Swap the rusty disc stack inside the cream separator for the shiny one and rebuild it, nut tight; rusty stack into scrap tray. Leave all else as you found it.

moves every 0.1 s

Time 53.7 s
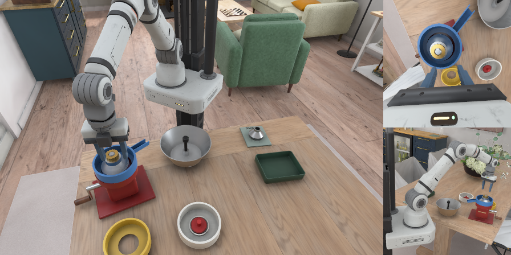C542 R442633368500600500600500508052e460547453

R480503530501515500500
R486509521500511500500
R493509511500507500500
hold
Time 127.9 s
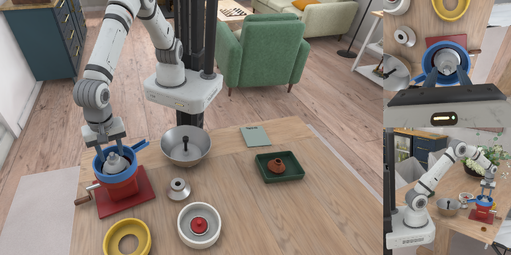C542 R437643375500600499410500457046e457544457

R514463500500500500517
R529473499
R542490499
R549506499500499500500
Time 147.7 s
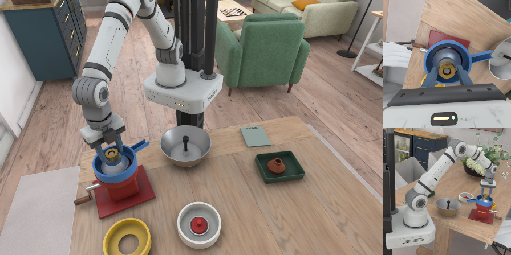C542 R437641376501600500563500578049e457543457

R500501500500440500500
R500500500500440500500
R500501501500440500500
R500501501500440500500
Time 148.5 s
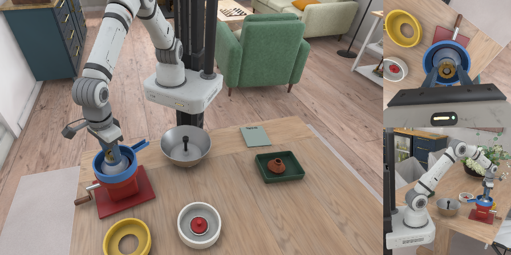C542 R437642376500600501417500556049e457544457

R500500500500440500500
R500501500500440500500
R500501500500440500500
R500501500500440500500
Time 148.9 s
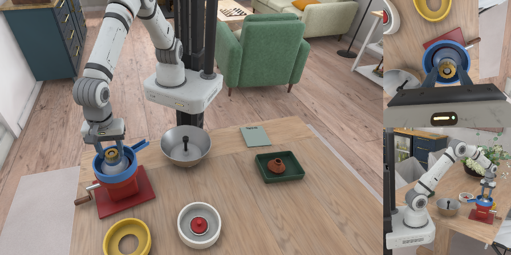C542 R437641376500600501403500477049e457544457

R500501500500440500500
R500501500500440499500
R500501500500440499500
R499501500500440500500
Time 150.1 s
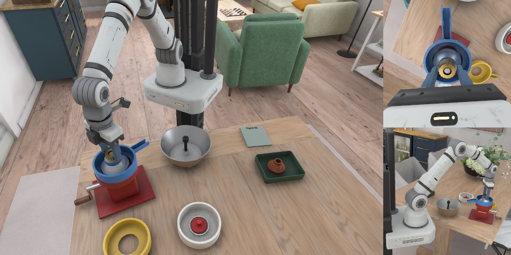C542 R437641376500600500582500442049e457543458

R500501501500487500460
R500501500500495500462
hold
hold
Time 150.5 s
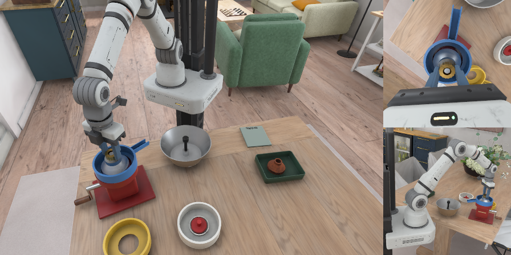C542 R437641376500600499591500459037e457543458

hold
hold
R500501500500514500500
R500501501500530500500
R500501501500545500500
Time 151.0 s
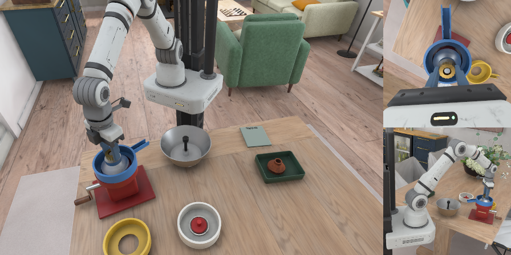C542 R437641376500600499582500442037e457543458

R500501501500554500500
R500501501500559500500
R500501501500560500500
R500501501500560500500
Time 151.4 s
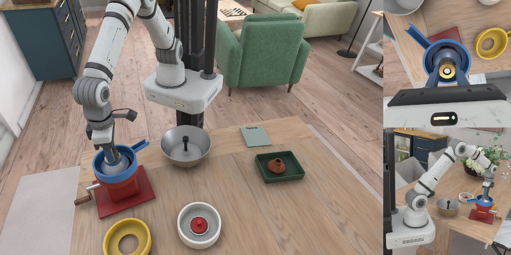C542 R437641376500600499518499402037e457543458

R500501501501561500500
R500501501501561500500
R500501501501560500500
R500501501501560500500
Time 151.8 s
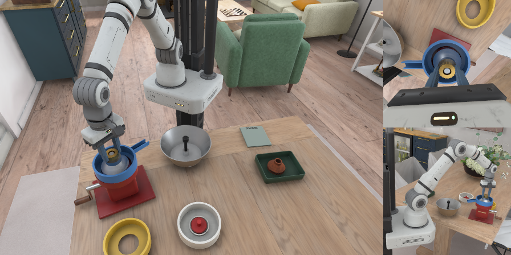C542 R437641376500600500432500427037e457543457

R500501501501560500500
R500501501501561500500
R500501501501561500500
R500501501501560500500
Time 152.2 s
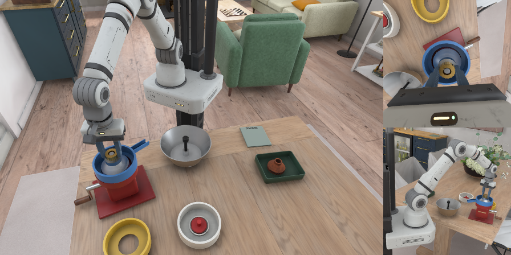C542 R437642376500600500400500492037e457544457

R500501501501560500500
R500501501501560500500
R500501501501561500500
R500501501501561500500
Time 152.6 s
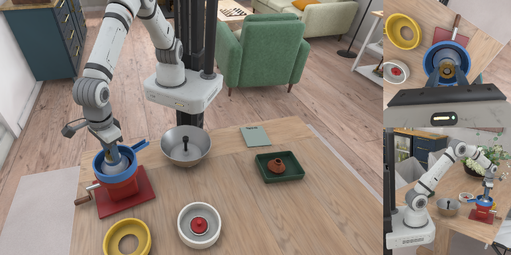C542 R437642376500600500427500568037e457544457

R500501501501561500500
R500501501501560500500
R500501501501560500500
R500501501500560500500
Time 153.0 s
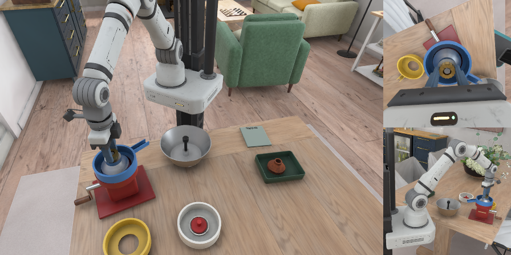C542 R437642376500600500511500599037e457544457

R500501501500560500500
R500501501500560500500
R500501501500561500500
R500501501500561500500
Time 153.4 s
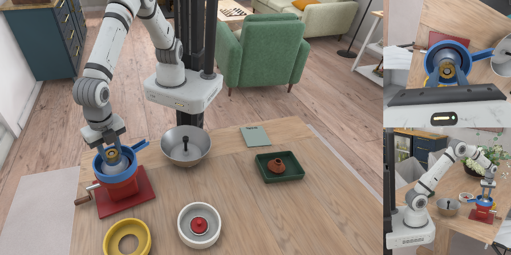C542 R437642376500600499581500558037e457543457

R500501500500559500500
R500501500500551500500
R500501500500540500500
R500501500500523500500
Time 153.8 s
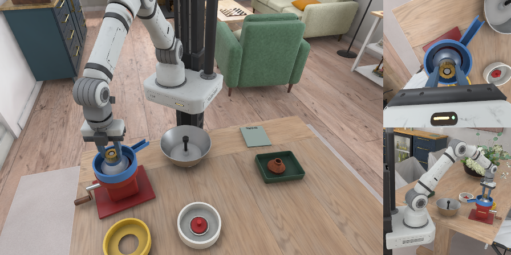C542 R437642376500600499600500497037e457543457

R500501500500510500500
R500501500500502500500
hold
hold
R500501500500500500511
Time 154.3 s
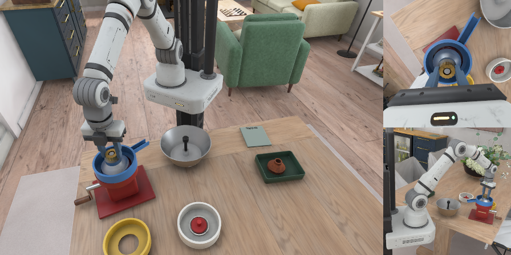C542 R437642376500600499600500493037e457543457

hold
hold
hold
R500501501500492500500
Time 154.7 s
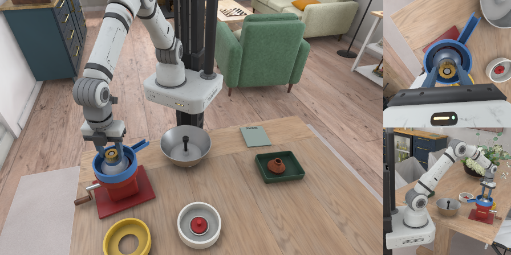C542 R437642376500600499600500494048e457543457

R500501501500479500500
R500501500500464500500
R500501500500451500500
R500501500500443499500
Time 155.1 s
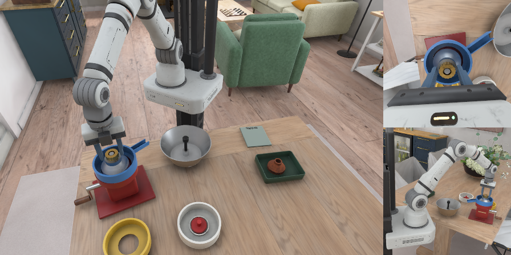C542 R437642376500600500589500546048e457543457

R500501501500441499500
R500501500500440500500
R500501500500440500500
R501501500500440500500
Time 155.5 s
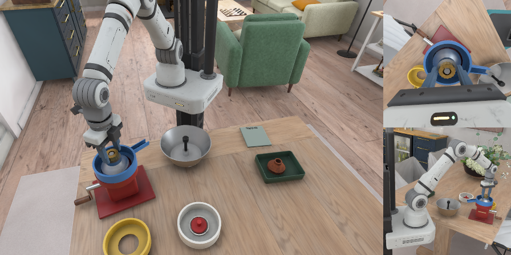C542 R437642376500600500526500596048e457544457

R500501501500440499500
R500501500500440500500
R500500500500440500500
R500501500500440500500
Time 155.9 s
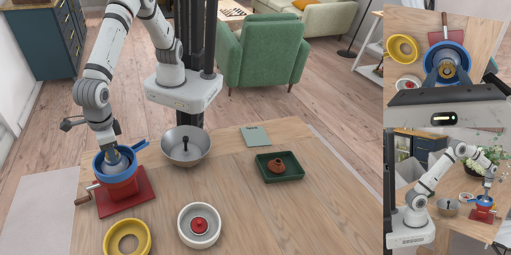C542 R437642376500600500456500590048e457544457

R500501501500440499500
R500501500500441499500
R500501500500441500500
R500501500500440500500
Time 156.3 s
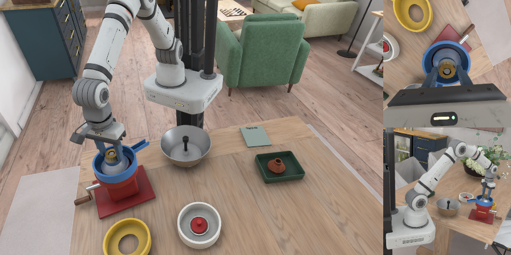C542 R437642376500600501404500529048e457544457

R500501501500440500500
R500501500500440500500
R500501500500440500500
R500501500500440500500
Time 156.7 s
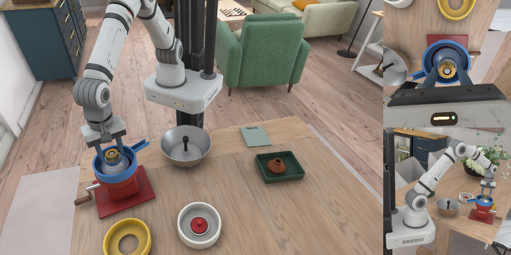C542 R437642376499600501420500440048e457544457

R500501500500440499500
R500501500500440499500
R500501500500440500500
R500501500499441500500
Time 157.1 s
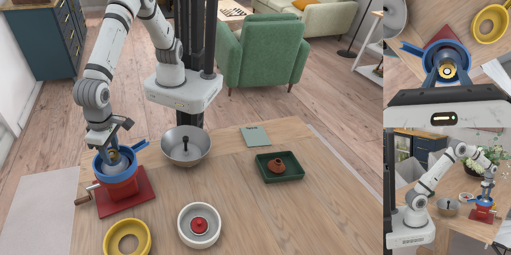C542 R437642376500600500480500402048e457544457

R500500500499440500500
R500500500500440500500
R500501500500440500500
R501502500500445500500
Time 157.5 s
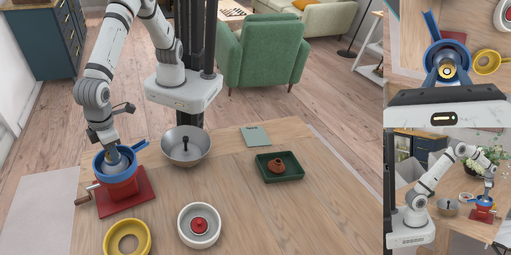C542 R437642376499600500559500419048e457544457

R500501501500454500500
R500500501500467500460
R500501500500481499460
R500501500500492499460
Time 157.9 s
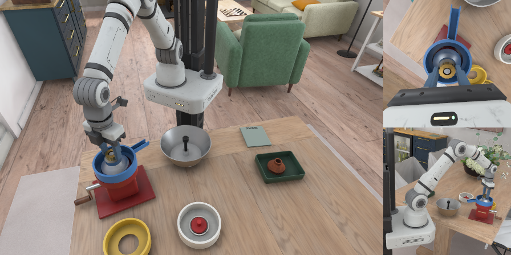C542 R437642376500600499590500456041e457543457

R500501500500498500460
hold
R500501500500500500500
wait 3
R500501500500514500500
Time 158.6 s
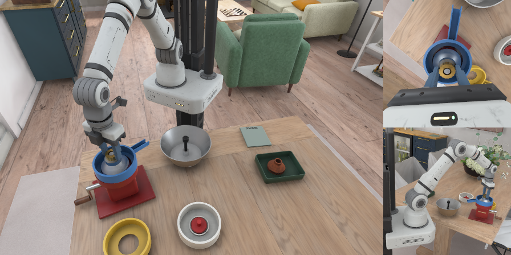C542 R437642376500600499591500457040e457543457

R500501500500529500500
R500501500500545500500
R500501500500554500500
R500502500500559501500
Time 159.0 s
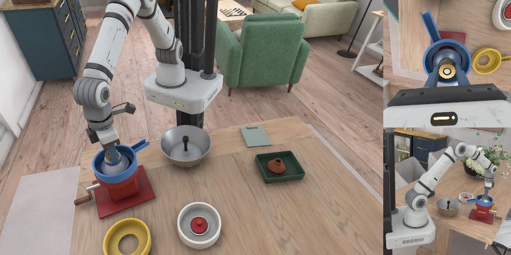C542 R437642376500600499547500412040e457543457

R500502500500560501500
R500502501500560500500
R500502501501560500500
R500501501501561500500
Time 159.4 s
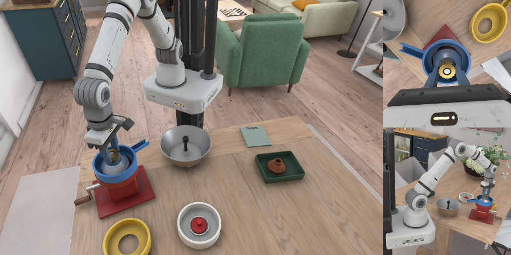C542 R437642376499600500477499403040e457543457

R500501501501561500500
R500501501501560500500
R500502501501560500500
R500502501501560500500
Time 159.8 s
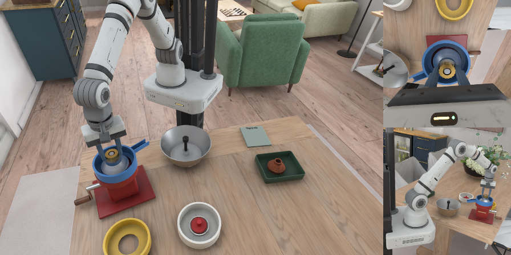C542 R437642376500600500408500461040e457544457

R500501501501561500500
R500502501501561500500
R500502501500560500500
R500502501500560500500
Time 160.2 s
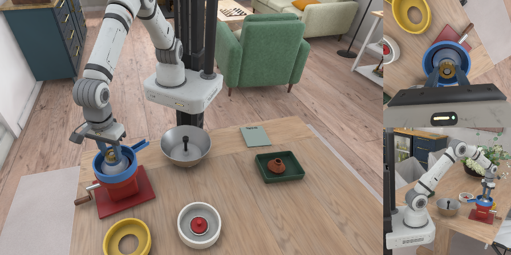C542 R437642376500600500405500533040e457544457

R500502501500560500500
R500501501500561500500
R500501501500561500500
R501502501500560500500
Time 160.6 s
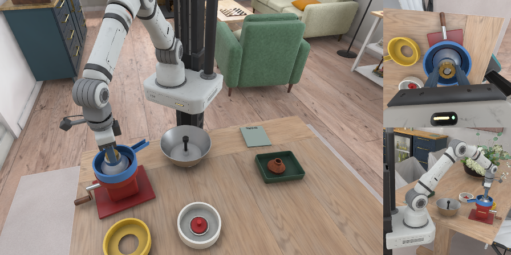C542 R437642376500600500470500596040e457544457

R501502501500560500500
R501502501500560500500
R501502501500561500500
R501502501500561500500
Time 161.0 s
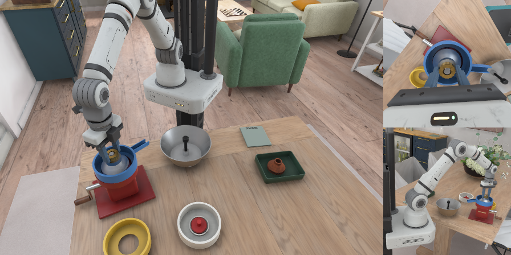C542 R437642376500600499541500591040e457544457

R500502500500560500500
R500502500500560500500
R500502500500559500500
R500502500500551500500
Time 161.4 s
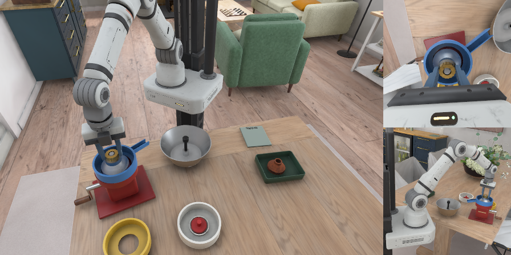C542 R437642376500600499595500531040e457544457

R500501500500540500500
R500501500500524500500
hold
hold
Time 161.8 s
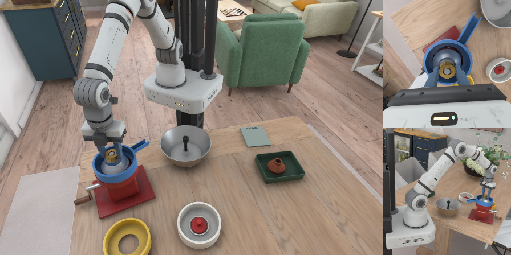C542 R437642376500600499600500493040e457543457

hold
R500501500500500500510
R500501500500500500509
hold
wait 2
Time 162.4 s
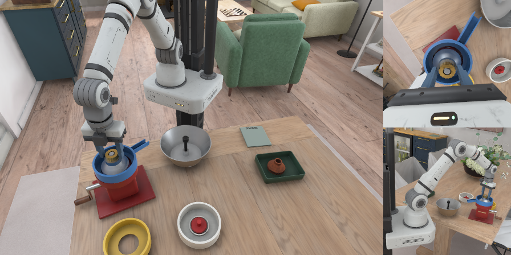C542 R437642376500600499600500493049e457543457

hold
R500501500500492500500
R500501500500479500500
R500501501500464500500
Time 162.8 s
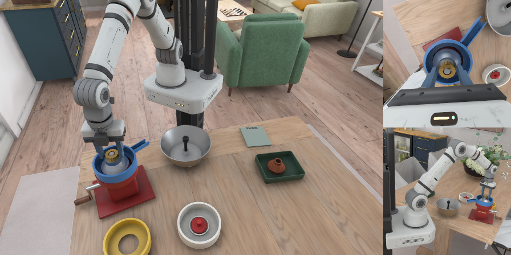C542 R437642376500600499599500512049e457544457

R500501501500451500500
R500501500500444500500
R500501500500441500500
R500501500500440500500
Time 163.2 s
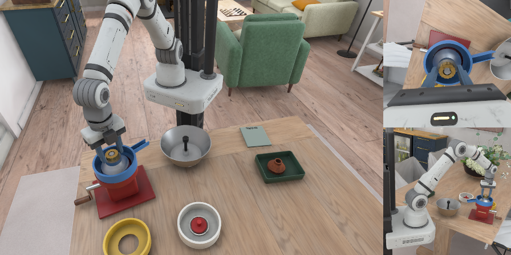C542 R437642376500600499563500578049e457544457

R500501501500440500500
R500501500500440500500
R500501500501440500500
R500501500500440500500
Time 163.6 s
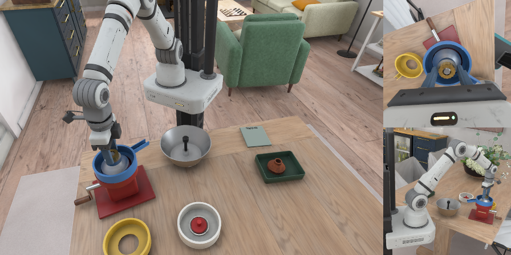C542 R437642376500600500496500600049e457544457

R500501500500440499500
R500501500500440499500
R500501500500440500500
R500501500500440500500
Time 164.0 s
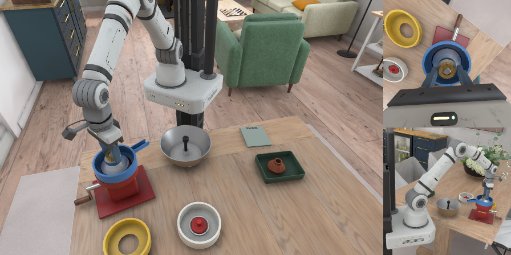C542 R437642376500600500423500564049e457544457

R500500501500441500500
R500501500500441500500
R500501500500440500500
R501501500500440500500
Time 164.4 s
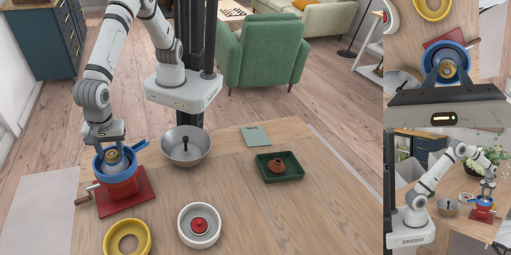C542 R437642376500600501401500488049e457544457

R500501500500440500500
R500501500500440500500
R500501500500440500500
R500501500500440499500
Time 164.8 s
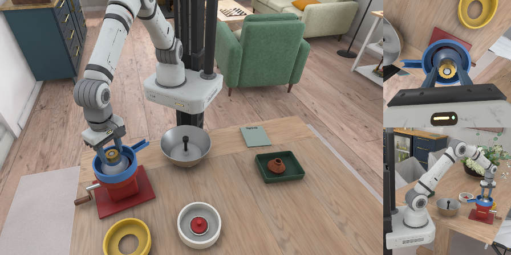C542 R437642376499600500451500413049e457544457

R500501501500440499500
R500501500500440500500
R500501500499440500500
R500501500500440500500
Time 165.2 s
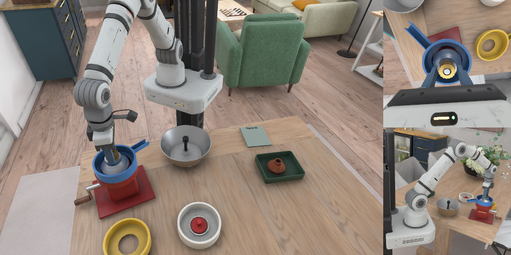C542 R437642376499600499531500405049e457544457

R500501501500441500500
R500501500500446500500
R501501500500454499500
R500501500500467500460
